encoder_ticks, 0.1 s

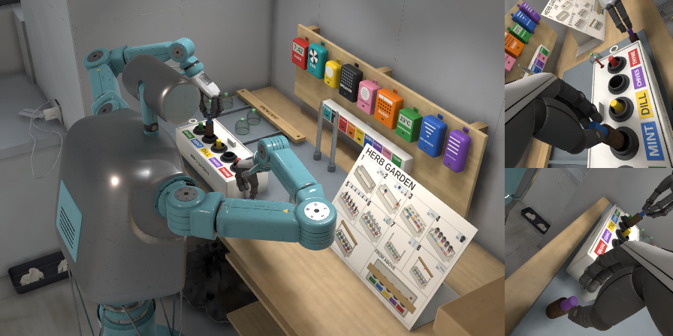R joints 105 46 -82 130 99 -59 -6, 383 -59 111, 0 0 -100, 0 100 0, 32, tips 15 23 125, 24 70 126, 6 70 126. L joints 140 82 -104 124 116 -69 -17, 427 272 185, 0 0 -100, -50 87 0, 7, tips 15 -36 124, 24 -57 126, 7 -58 125. Torso joints 172. Base. Camera -351 -1320 1193, 42 71 -57, 86 -50 1
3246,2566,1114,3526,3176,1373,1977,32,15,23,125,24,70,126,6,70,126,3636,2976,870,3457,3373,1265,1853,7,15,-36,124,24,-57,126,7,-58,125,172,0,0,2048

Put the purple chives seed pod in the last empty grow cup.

3246,2565,1113,3526,3174,1373,1979,28,15,27,125,24,67,126,6,67,126,3636,2976,870,3456,3373,1265,1853,0,17,-46,121,23,-51,124,6,-54,123,172,0,0,2048
